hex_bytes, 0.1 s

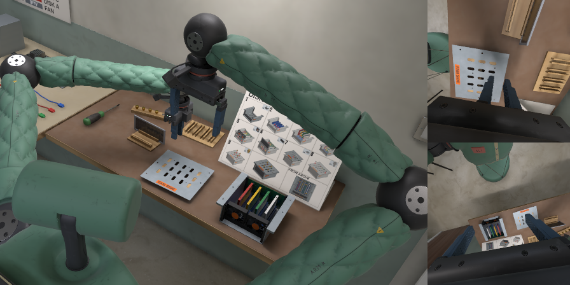R 28 550 785, 0 100 0, -83 0 56, 110. L -17 902 1185, 0 100 -1, 53 0 85, 22. Base. Camera 1034, 8 61 79, 99 -13 0

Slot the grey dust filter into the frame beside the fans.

8008008008008008000009558627F9800800800CD3800800800
